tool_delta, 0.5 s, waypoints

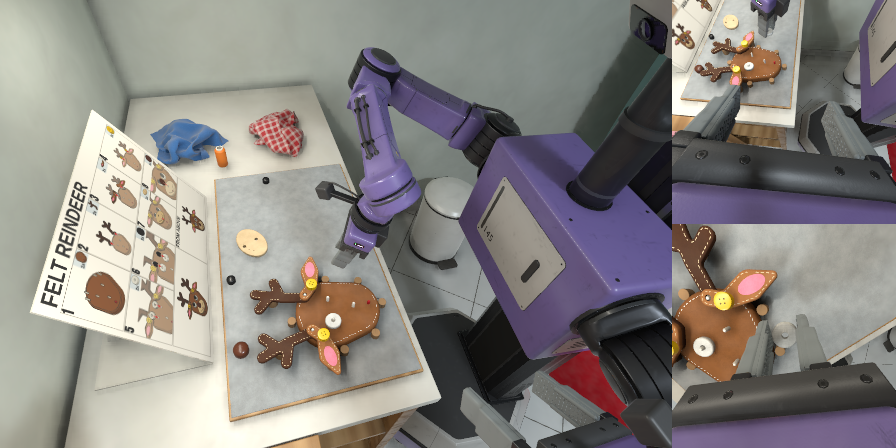R 44 578 419, -29 95 8, 21 -2 98, 29. L 219 422 117, -31 55 77, 95 18 25, 94. Base. Camera 661, 4 76 65, 100 -6 0

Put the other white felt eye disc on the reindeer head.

R509421518497501513490 L500500500500500500500 B500500500
